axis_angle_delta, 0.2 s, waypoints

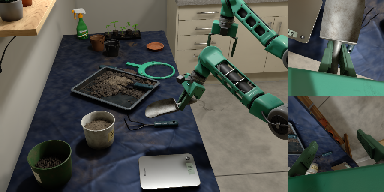R 379 -428 268, 7 7 -99, -100 2 -7, 104. L 497 -62 163, 42 25 -87, 50 -87 -1, 17. Base. Camera 309 998 913, 25 -80 -54, -96 -29 -2

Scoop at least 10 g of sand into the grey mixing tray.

right position: 0.0 -0.1 0.0; rotation: -0.57 0.82 0.00 0.2
left position: -0.1 -0.1 0.0; rotation: -0.76 -0.52 -0.39 0.1; gripper: 0.0
base: 4.0 -1.8 -6.9
